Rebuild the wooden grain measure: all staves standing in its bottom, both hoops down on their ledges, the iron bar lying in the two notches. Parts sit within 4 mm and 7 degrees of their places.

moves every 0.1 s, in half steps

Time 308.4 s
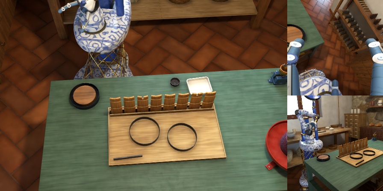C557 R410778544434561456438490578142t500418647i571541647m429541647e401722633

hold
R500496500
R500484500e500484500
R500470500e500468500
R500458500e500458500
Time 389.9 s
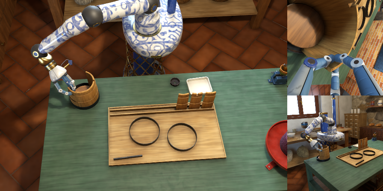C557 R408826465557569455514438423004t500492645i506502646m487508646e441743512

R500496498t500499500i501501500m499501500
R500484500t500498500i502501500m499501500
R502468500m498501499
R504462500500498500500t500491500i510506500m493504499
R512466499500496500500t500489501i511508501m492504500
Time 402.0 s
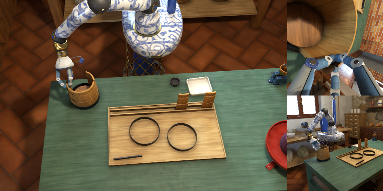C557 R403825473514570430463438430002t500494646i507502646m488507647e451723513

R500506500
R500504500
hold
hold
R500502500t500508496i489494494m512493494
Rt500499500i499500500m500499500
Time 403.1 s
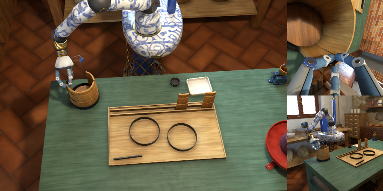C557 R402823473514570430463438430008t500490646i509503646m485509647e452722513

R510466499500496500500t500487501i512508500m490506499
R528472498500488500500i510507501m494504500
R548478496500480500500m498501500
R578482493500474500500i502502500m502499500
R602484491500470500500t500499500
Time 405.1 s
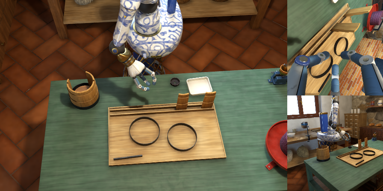C557 R511812465562570466529438427030t500477647i520511646m480512646e496696516

R620498490500474498500
R618498490500474498500
R620498490500474500500
R622498489500474500500
R619496488500472498500
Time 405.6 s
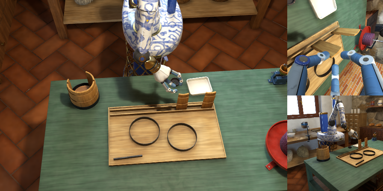C557 R544812463569570482546438436030t500477647i520511646m480512646e508697514

R617496488500470498500
R616498490500470500500
R604500491498472500500
R586500492498476498500
R560502493500482498500
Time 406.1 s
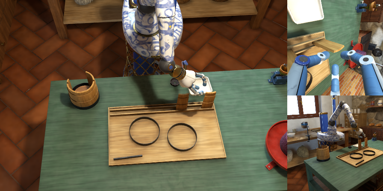C557 R573812461572570501561438451030t500477647i520511646m480512646e520702509

R538504495500486498500
R520502498
R506500499500498500500
hold
hold
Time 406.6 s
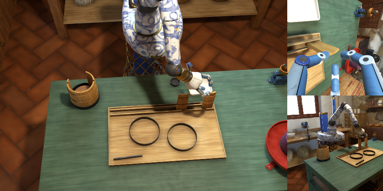C557 R579812461572570506564438455030t500477647i520511646m480512646e522705507

R504506502
R510512501
R516522503
R520532502
R522538502
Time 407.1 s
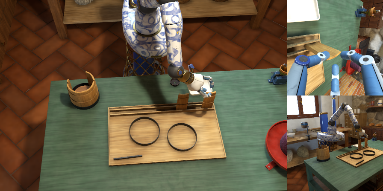C557 R582817461572570506564438455030t500477647i520511646m480512646e524708504

R520536502t500503500i498499500m502499500
R512528501t500505500i496498500m504497500
R506518501t500505500
R504508502t500505500i496498500m504497500
Rt500505500i496498500m504498500
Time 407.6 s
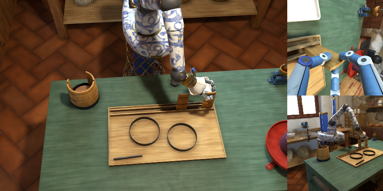C557 R585823461572570505564438454021t500483647i516509646m484509647e526712501

Rt500505500i496498500m504498500
Rt500505500i496498500m504498500
Rt500505500i496498500m504497500
Rt500505500i496498500m501500500
Rt500499500i496498500m500500499
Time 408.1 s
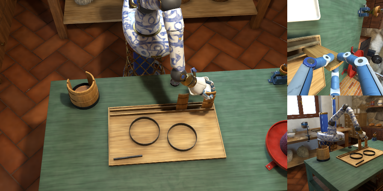C557 R585823461572570505564438454010t500489647i512507647m487508648e526712501

Ri495498500
Ri495498500
Ri495497500
Rt500501499i496498499
Rt500508496i492495494m509495495
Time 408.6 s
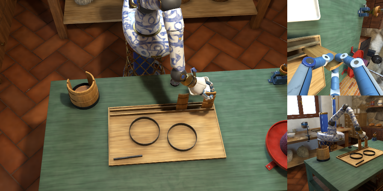C557 R585823461572570505564438454009t500488647i507503647m485508647e526712501

Rt500514493i485492488m517490490
Rt500517491i480490484m522487486
hold
Rt500514492i481491486
Rt500513492m521489487
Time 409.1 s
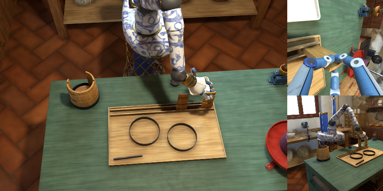C557 R585823461572570505564438454003t500492645i506502645m487507646e526712501

hold
hold
R498484500
R498468500
R498460500
